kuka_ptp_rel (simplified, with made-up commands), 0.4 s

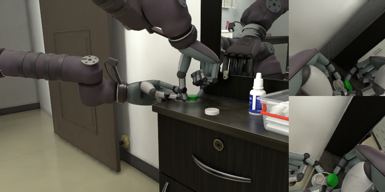R joints 4 28 -7 85 -37 29 40, 719 -413 641, 7 11 -99, 89 -45 1, 18, tips 15 18 140, 15 66 141, 7 35 79, -9 32 70, -22 32 63. L joints -9 82 55 58 -8 -3 21, 723 -373 635, -8 -99 -12, -100 8 0, 10, tips 15 -23 140, 14 -60 141, 7 -35 77, -9 -33 68, -22 -33 61. Torso joints 111. Camera 92 -680 789, 81 54 -21, 55 -84 -4

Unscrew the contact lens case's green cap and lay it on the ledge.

R: GRIP(9.6)
R: SET_thumb({thumb_x 0.6, thumb_y 4.0, thumb_z -0.4})
R: SET_index({index_x 0.4, index_y -5.1, index_z -1.2})
L: GRIP(6.5)
